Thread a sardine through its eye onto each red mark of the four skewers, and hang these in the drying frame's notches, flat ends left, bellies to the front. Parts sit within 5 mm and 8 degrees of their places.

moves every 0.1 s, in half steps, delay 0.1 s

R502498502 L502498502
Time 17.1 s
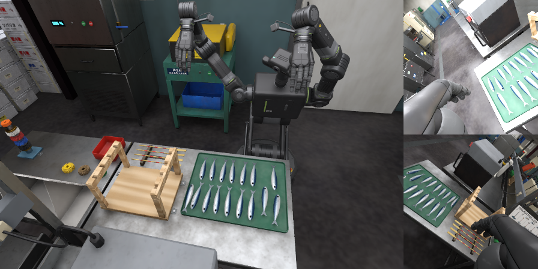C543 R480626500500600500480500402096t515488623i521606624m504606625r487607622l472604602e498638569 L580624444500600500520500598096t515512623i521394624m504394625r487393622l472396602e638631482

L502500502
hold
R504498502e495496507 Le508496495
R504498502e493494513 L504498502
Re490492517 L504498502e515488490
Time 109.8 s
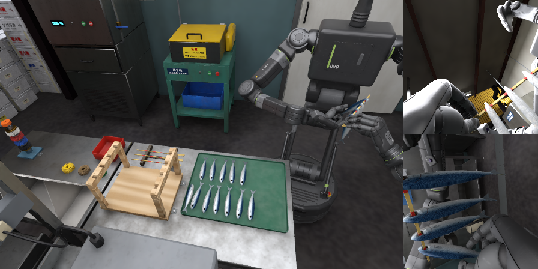C543 R642665441587469539548572450014t516526625i516566626m507544563r490543556l478542551e553673505 L623644404432518571506598481000t515459624i520446625m505446624r488448621l473449610e708662416

R484562500502504502500m500499509r500498507l501498506
R463544496504508504500t499500500m500500506r500499504l500499503
R435516491507514507500m500500503l500500503
R406488488511520511500m500500502r500500502l500500502
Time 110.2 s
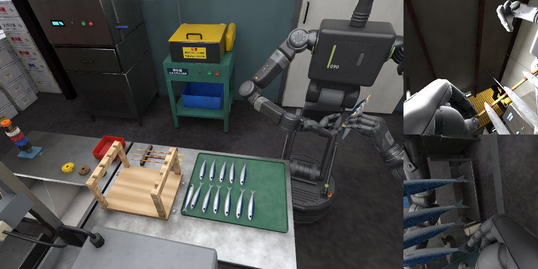C543 R635674440589470533544574450017t515525624i515569625m507543571r490541562l478540556e553674510 L623644404432518571506598481000t515459624i520446625m505446624r488448621l473449610e708662416

R386464484513526513500m500500502e440442543 L500494502
R378452485513528513500r500500502e441434547 L502490504502500502500
R376450485513530513500i500499500m500501502r500500502l501500501e447432548 L502480504504500504500
R374448487513530513500 L506470503507498505500
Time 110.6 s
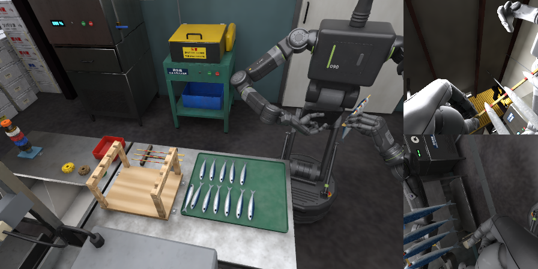C543 R612667436596476513527582450016t515525624i515569625m507543573r490541564l478540558e541662520 L623642404432516572504598482000t515459624i520446625m505446624r488448621l473449610e708662416

R374446489513532513500 L506456503511498509500
R374444491513532513500r500499501l500499501 L509446505513498511500
R377444495513532513500 L509438507516498514500
R375444499513534513500 L509434507516496514500
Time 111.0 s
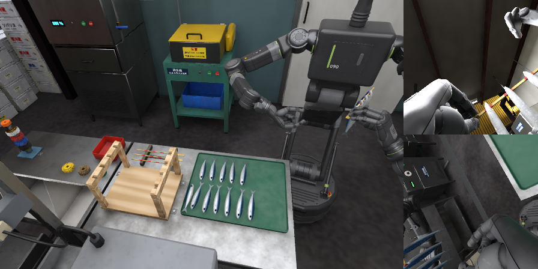C543 R586656433598484489509589455017t515525624i515569625m507543574r490540566l479539559e534649529 L623632405430505572498599490000t515459624i520446625m505446624r488447621l473449610e710663417

R383446501511534513500 L509432507516496514500
R396450501511530511500 L511430507516498514500
R422462502509524509500 L511432505516498516500
R448472502505518506500 L509436505516498516500
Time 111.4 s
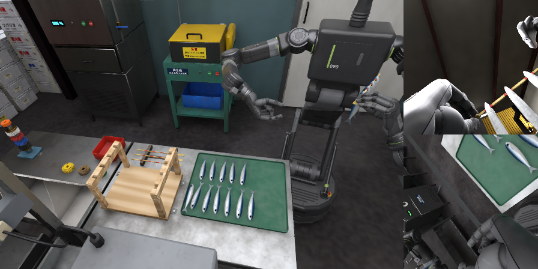C543 R564648433595493468493592461016t515525624i515569625m507543574r490540566l478539559e532639536 L625618406429491570488599501000t515459624i520446625m505446624r488447621l473449610e710665417

R474484501502510504500 L509442505515498512500
R490490501 L507450505513498511500
L507460505509498509500
L505474506507498505500
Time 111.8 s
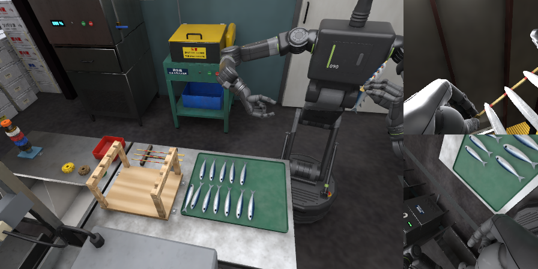C543 R560646433593495464490592463016t515525624i515569625m507543574r490540566l478539559e531638537 L625608407429480568480598509000t515459624i520446625m505446624r488447621l473449610e709666418

L504484504
L504492502502500502500
hold
hold
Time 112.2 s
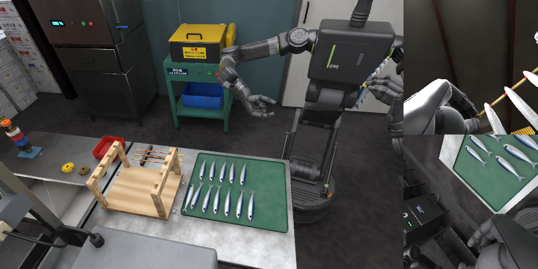C543 R560646433593495464490592463016t515525624i515569625m507543574r490540566l478539559e531638537 L626606407429477567479597510000t515459624i520446625m505446624r488447621l473449610e709666419

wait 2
R504498502
R506498501 L506498501
Lr501505498
hold
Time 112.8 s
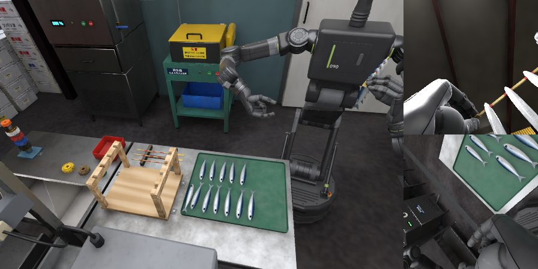C543 R561646433593495464490592463016t515525624i515569625m507543574r490540566l478539559e531638537 L626606407429477567479597510000t515459624i520446625m505446624r488447622l473449610e709666419

hold
hold
B500499500
B501496500
B503491499
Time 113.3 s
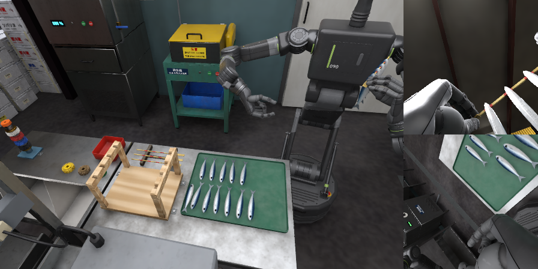C543 R560646433593495464490592463016t515525624i515569625m507543574r490540566l478539559e531638537 L626606407429477567479597510000t515459624i520446625m505446624r488447622l473449610e708666419

B504485498
B505479498
B507474497
B508470497
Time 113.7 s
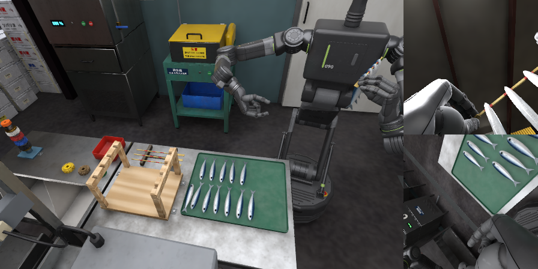C543 R551646435593495463490592463016t515525624i515569625m507543574r490540566l478539559e522638539 L616606408430477567479597510000t515459624i520446625m505446624r488447622l473449610e699666420

B509465496
B510460496
B512456495
R498498502 B513453495
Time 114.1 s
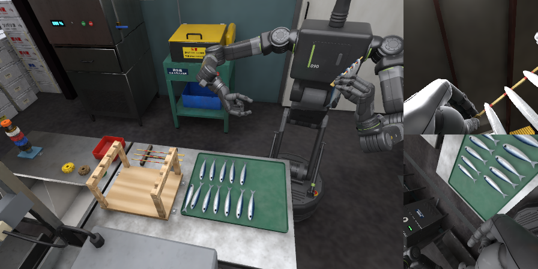C543 R533646439592495462489592463016t515525624i515569625m507543574r490540566l478539559e506638544 L598606412431477568479597511000t515459624i520446625m505446624r488447622l473449610e681666422

B513449494
B514446494
B515444494
B516441494
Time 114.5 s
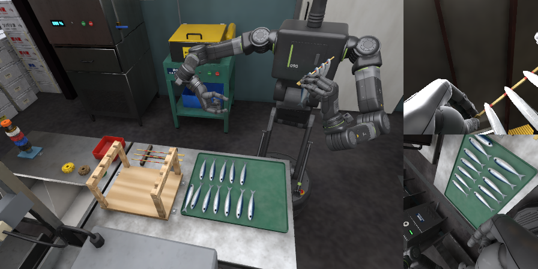C543 R508646445592495460489592463016t515525624i515569625m507543574r490540566l478539559e482638550 L572606416432477570479597511000t515459624i520446625m505446624r488447622l473449610e655666425

B515440494
B516438494
B517436493
B517437493
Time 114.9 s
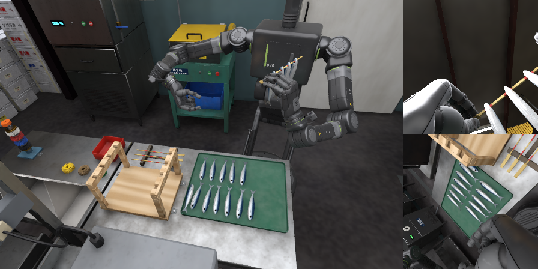C543 R479646452591495459488592463016t515525624i515569625m507543574r490540566l478539559e456638558 L543606423433477571479597511000t515459624i520446625m505446624r488447622l473449610e626666430

B516437493
B516438494
B516439494
B516439493
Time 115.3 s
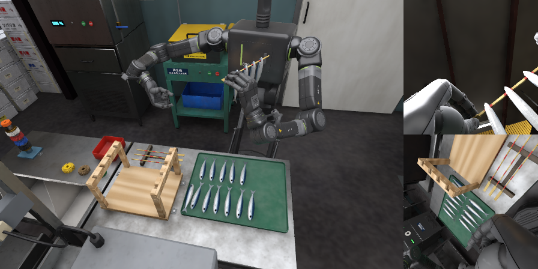C543 R451646460590495457487592464016t515525624i515569625m507543574r490540566l478539559e429638567 L514606429435477572479597512000t515459624i520446625m505446624r488447622l473449610e597666435

B515441493
B515444494
B514447495
B513450495
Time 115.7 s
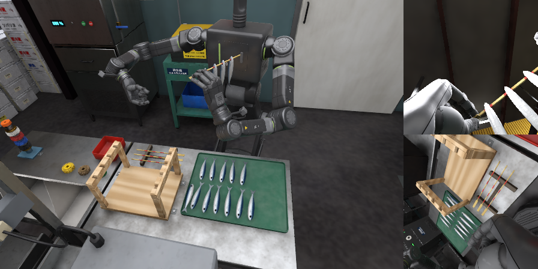C543 R423646468589495455487592464016t515525624i515569625m507543574r490540566l478539559e405638575 L486606436436477573480597512000t515459624i520446625m505446624r488447622l473449610e570666440

B512454495
B511457495
B510461496
B509466496
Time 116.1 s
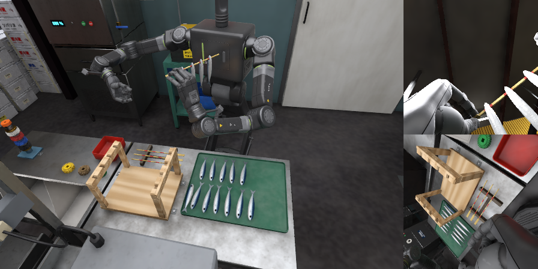C543 R404646475589495454486592464016t515525624i515569625m507543574r490540566l478539559e386638582 L466606442437477574480597513000t515459624i520446625m505446624r488447622l473449610e550666444

Li500513495m499506497 B508470497
B507475497
B505480498
Lm501505498 B504485498
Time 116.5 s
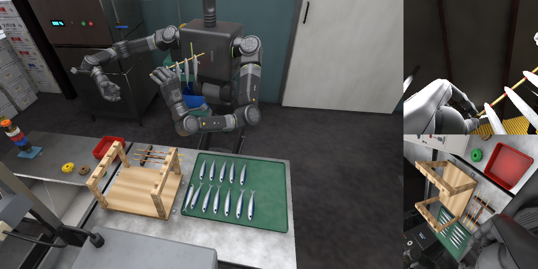C543 R392646479588495453486592464016t515525624i515569625m507543574r490540566l478539559e376638586 L454606445438477575480597513000t515459624i520446625m503446624r488447622l473449610e538666447

B503491499
hold
hold
hold
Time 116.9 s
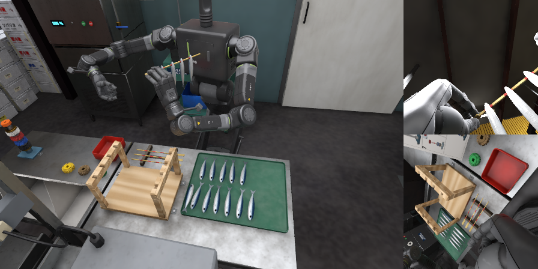C543 R390646479588495453486592464016t515525624i515569625m507543574r490540566l478539559e373638586 L451606446438477575480597513000t515459624i520446625m504446625r488447622l473449610e536666447

hold
hold
hold
hold
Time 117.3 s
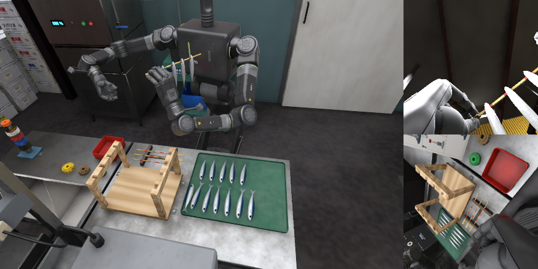C543 R390646479588495453486592464016t515525624i515569625m507543574r490540566l478539559e373638586 L451606446438477575480597513000t515459624i520446625m504446625r488447622l473449610e535666447

hold
hold
L504498502e505492493
Le516478482
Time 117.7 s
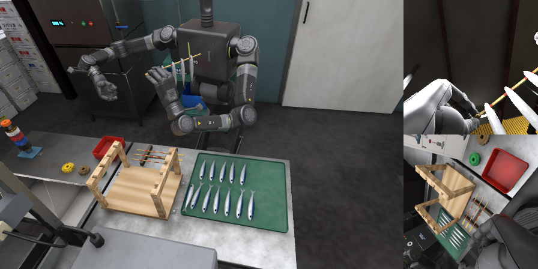C543 R390646479588495453486592464016t515525624i515569625m507543574r490540566l478539559e373638586 L451606446438477575480597513000t515459624i520446625m504446625r488447622l473449610e536666447

R502498502 Le525464473
Le527458471
Le525456473
Le523452473
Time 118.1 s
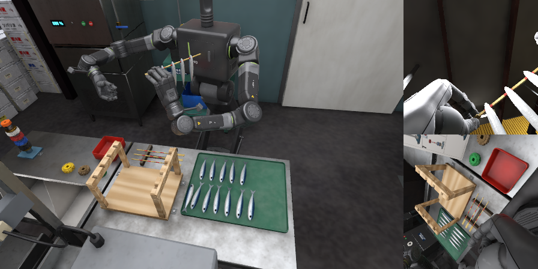C543 R390646479588495453486592464016t515525624i515569625m507543574r490540566l478539559e373638586 L451606446438477575480597513000t515459624i520446625m504446625r488447622l473449610e541658442

Le519448474
Le518446476
Le514446478
Le510446481
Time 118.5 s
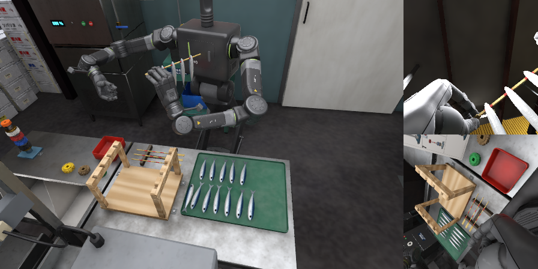C543 R390646479588495453486592464016t515525624i515569625m507543574r490540566l478539559e373638586 L451606446438477575480597513000t515459624i520446625m504446625r488447622l473449610e544648437

Le510444483
Le504442483
Le500442486
Le497442488
